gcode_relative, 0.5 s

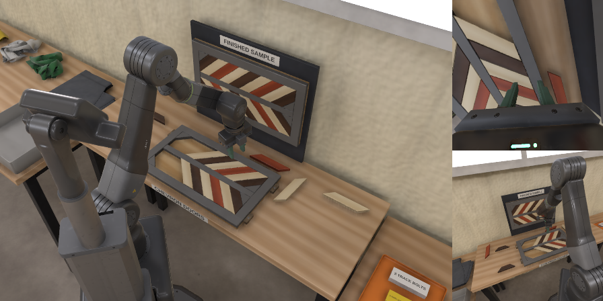R 329 -424 79, 8 -9 -99, 40 -91 11, 39. Base. Camera -690 -170 1124, 70 -15 -70, -21 -98 -1

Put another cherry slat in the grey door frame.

G91 G1 X-1.9 Y-90.9 Z-9.9 A0.0 B1.7 C14.1 S39.5
